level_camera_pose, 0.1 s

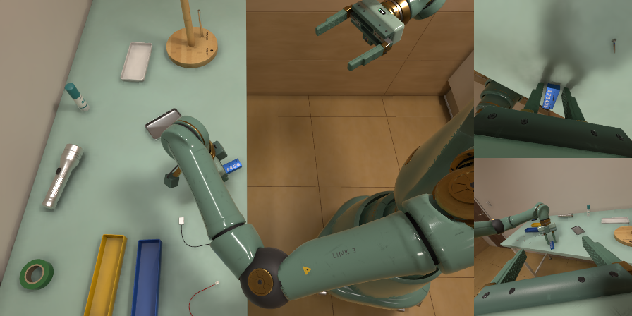R 210 505 529, -87 25 -44, -44 4 90, 110. L -51 733 342, 25 96 13, -46 0 89, 36. Camera 748, -1 89 46, 100 1 0
R552626382413525456456504590110 L487683335525596513454500589036

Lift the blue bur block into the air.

L487683335525596513454500589000
